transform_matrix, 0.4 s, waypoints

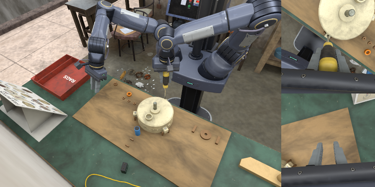R 570 -289 1046, 34 -6 -94, -17 -99 0, 24. L 360 -9 1068, 0 1 -100, 52 -85 -1, 29. Base. Camera 917 270 1673, -52 -41 -75, -56 83 -7
right matrix: 0.923 -0.171 0.344 0.570 -0.160 -0.985 -0.060 -0.289 0.349 0.001 -0.937 1.046; gripper: 0.024
left matrix: 0.853 0.522 -0.002 0.360 0.522 -0.853 0.005 -0.009 0.001 -0.005 -1.000 1.068; gripper: 0.029
base: 0.000 0.000 0.000

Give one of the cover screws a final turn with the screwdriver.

right matrix: 0.924 -0.171 0.343 0.570 -0.160 -0.985 -0.060 -0.289 0.348 0.001 -0.937 1.045
left matrix: 0.917 -0.399 -0.001 0.360 -0.399 -0.917 0.002 -0.008 -0.001 -0.001 -1.000 1.066; gripper: 0.000
